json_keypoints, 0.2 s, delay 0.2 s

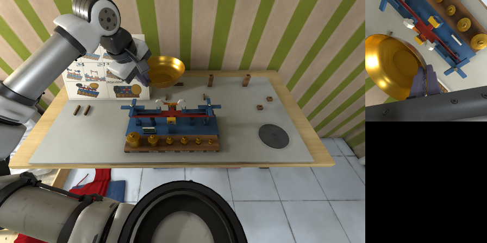R 659 119 267, 29 -20 -94, -77 53 -35, 5. Base. Head 0 52. Camera 245 0 585, 61 0 -79, 0 -100 0
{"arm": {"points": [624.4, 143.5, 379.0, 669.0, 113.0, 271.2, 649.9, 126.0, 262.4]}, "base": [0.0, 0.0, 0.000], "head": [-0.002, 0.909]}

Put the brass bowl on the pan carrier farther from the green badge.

{"arm": {"points": [649.3, 60.3, 381.6, 664.2, 9.5, 273.4, 659.0, 27.8, 266.0]}, "head": [-0.003, 0.909]}
